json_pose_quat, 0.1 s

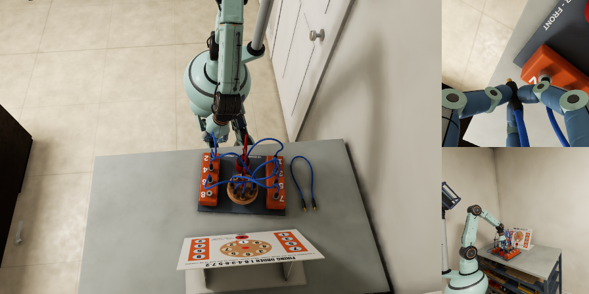R 290 -211 151, -16 -16 -97, 90 -43 -8, 7, tips 0 -12 142, 10 5 142, -10 5 142. Base. Camera 875 -464 1213, -44 22 -87, 45 89 0
{"arm": {"position": [0.290, -0.211, 0.151], "rotation": [0.025, 0.838, 0.533, -0.112], "gripper": 0.007, "thumb": [0.000, -0.012, 0.142], "index": [0.010, 0.005, 0.142], "middle": [-0.010, 0.005, 0.142]}, "base": [0.000, 0.000, 0.000]}

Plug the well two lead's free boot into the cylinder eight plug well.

{"arm": {"position": [0.292, -0.252, 0.153], "rotation": [-0.003, 0.755, 0.652, -0.073], "gripper": 0.029, "thumb": [0.000, 0.014, 0.123], "index": [-0.023, -0.013, 0.110], "middle": [0.023, -0.014, 0.109]}}
